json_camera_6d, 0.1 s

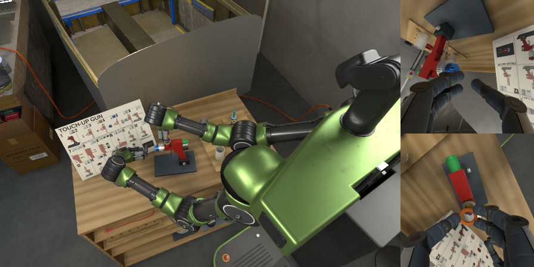R -157 11 1174, 1 61 79, -12 79 -61, 18, tips 0 -18 145, 12 17 146, -12 16 146. L -272 80 1195, 54 -18 82, -83 -23 50, 11, tips 0 15 146, 12 -13 146, -12 -13 147. Base. Camera 2066, -1 -61 -79
{"right": {"position": [-0.157, 0.011, 1.174], "rotation": [0.992, 0.090, -0.084, -0.122, 0.787, -0.605], "gripper": 0.018, "thumb": [0.000, -0.018, 0.145], "index": [0.012, 0.017, 0.146], "middle": [-0.012, 0.016, 0.146]}, "left": {"position": [-0.272, 0.080, 1.195], "rotation": [-0.095, 0.956, 0.278, -0.835, -0.228, 0.501], "gripper": 0.011, "thumb": [0.000, 0.015, 0.146], "index": [0.012, -0.013, 0.146], "middle": [-0.012, -0.013, 0.147]}, "base": [0.000, 0.000, 0.000]}

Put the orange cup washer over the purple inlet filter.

{"right": {"position": [-0.157, 0.013, 1.174], "rotation": [0.992, 0.091, -0.084, -0.123, 0.786, -0.605], "gripper": 0.003, "thumb": [0.000, -0.005, 0.139], "index": [0.012, 0.005, 0.141], "middle": [-0.012, 0.004, 0.141]}, "left": {"position": [-0.272, 0.079, 1.196], "rotation": [-0.095, 0.956, 0.278, -0.835, -0.228, 0.501], "gripper": 0.011, "thumb": [0.000, 0.015, 0.146], "index": [0.012, -0.014, 0.146], "middle": [-0.012, -0.013, 0.147]}, "base": [0.000, 0.000, 0.000]}
